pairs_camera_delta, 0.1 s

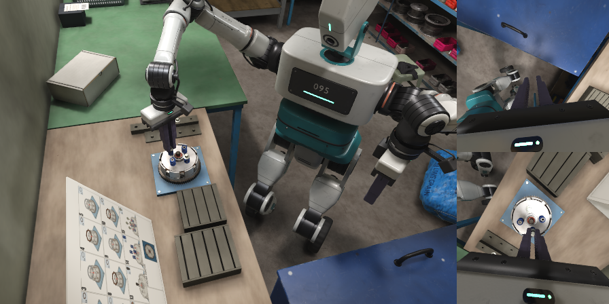R -181 -19 1013, -5 67 74, -71 50 -49, 10. L 352 104 800, -4 66 75, -67 53 -52, 20. Base. Camera 855, 5 -67 -74

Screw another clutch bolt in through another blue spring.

R: position x=-1 y=+1 z=-1 rotation rx=+0.0 ry=+0.0 rz=+0.1 grip=+15 | L: position x=+0 y=+0 z=+0 | base forward=+0 left=+0 turn_left=+0.0
